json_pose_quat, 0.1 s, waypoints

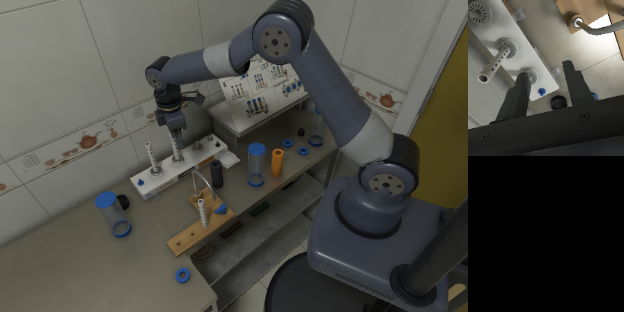R 627 28 1009, 1 -1 -100, -79 61 -1, 42. Base. Camera 141 544 1614, 35 -62 -71, -89 -46 -3
{"arm": {"position": [0.627, 0.028, 1.009], "rotation": [0.005, -0.443, 0.897, -0.005], "gripper": 0.042}, "base": [0.000, 0.000, 0.000]}

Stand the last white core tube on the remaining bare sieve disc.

{"arm": {"position": [0.550, 0.090, 0.994], "rotation": [0.005, -0.550, 0.835, -0.004]}, "base": [0.000, -0.001, 0.000]}
